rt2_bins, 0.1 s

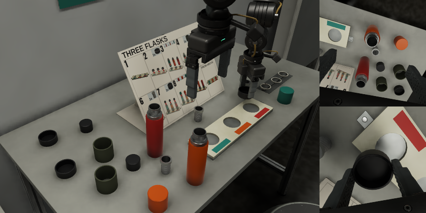R 443 -55 73, 0 0 -100, -71 70 0, 59. L 440 379 335, 0 0 -100, 20 98 0, 110. Base. Camera 234 941 687, 41 -70 -58, -86 -51 0

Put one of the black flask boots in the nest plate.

0 122 131 125 128 128 128 133 128 128 128 128 128 128 0 128 128 128
